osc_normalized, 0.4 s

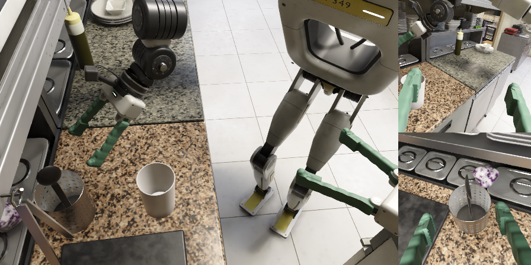R 760 -278 250, 72 -21 -66, -27 -96 2, 90. L 533 155 353, -15 -98 -16, -99 16 0, 124. Camera 944 183 816, -51 -39 -77, -63 77 2

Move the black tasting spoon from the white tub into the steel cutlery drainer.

[-0.133, 0.066, 0.051, 0.000, 0.000, 0.000, -0.45, 0.000, 0.000, 0.000, 0.000, 0.000, 0.000, -1.00]
